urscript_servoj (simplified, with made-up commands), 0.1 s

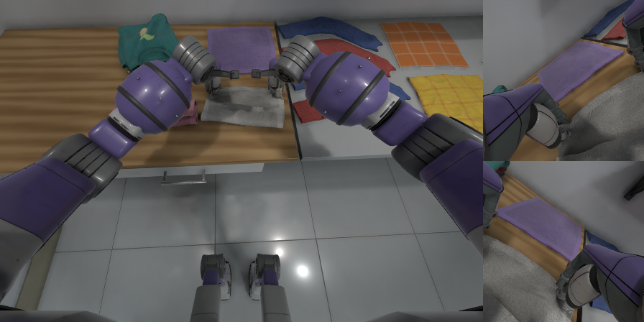R joints 76 27 -62 86 23 -68 54, 614 -98 787, 2 0 -100, 100 -1 2, 0, tips 16 45 122, 21 57 126, 4 55 125, -13 51 122. L joints 68 19 -48 84 15 -71 43, 616 80 784, 2 0 -100, -100 1 -2, 0, tips 15 -42 123, 19 -57 126, 3 -54 125, -13 -50 122. Torso joints 405. Base. Head 0 66. Camera 155 0 1262, 41 0 -91, 0 -100 0
right: servoj([1.3330, 0.4743, -1.0745, 1.4948, 0.4022, -1.1812, 0.9465])
right: rq_move(255)
right: set_thumb([0.016, 0.045, 0.122])
right: set_index([0.021, 0.057, 0.126])
right: set_middle([0.004, 0.055, 0.125])
right: set_ring([-0.013, 0.051, 0.122])
left: servoj([1.1915, 0.3335, -0.8292, 1.4628, 0.2658, -1.2366, 0.7576])
left: rq_move(255)
left: set_thumb([0.015, -0.042, 0.123])
left: set_index([0.019, -0.057, 0.126])
left: set_middle([0.003, -0.054, 0.125])
left: set_ring([-0.013, -0.050, 0.122])
set_torso([0.405])
set_base([0.000, 0.000, 0.0000])
set_head([0.0013, 1.1499])

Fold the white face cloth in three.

right: servoj([1.3131, 0.4941, -1.0715, 1.5623, 0.3384, -1.1923, 0.9947])
right: set_thumb([0.019, 0.067, 0.111])
right: set_index([0.020, 0.040, 0.118])
right: set_middle([0.005, 0.047, 0.121])
left: servoj([1.1664, 0.3553, -0.8289, 1.5326, 0.2188, -1.2341, 0.7881])
left: set_thumb([0.018, -0.068, 0.110])
left: set_index([0.019, -0.037, 0.117])
left: set_middle([0.005, -0.045, 0.121])
left: set_ring([-0.013, -0.049, 0.122])
